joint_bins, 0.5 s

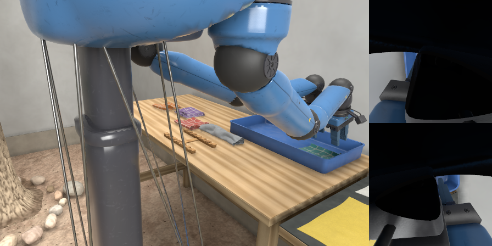R joints -12 52 54 -3 -88 -75, 765 -88 79, 33 1 -94, 94 -6 33, 38. L joints -18 59 42 -5 -81 -75, 771 10 78, 34 -2 -94, -94 6 -34, 38. Torso joints 561. Base. Camera -290 -582 478, 52 79 -32, 84 -54 1

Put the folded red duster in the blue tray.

127 131 134 126 120 127 103 128 128 141 127 118 127 104 128 128 128 128
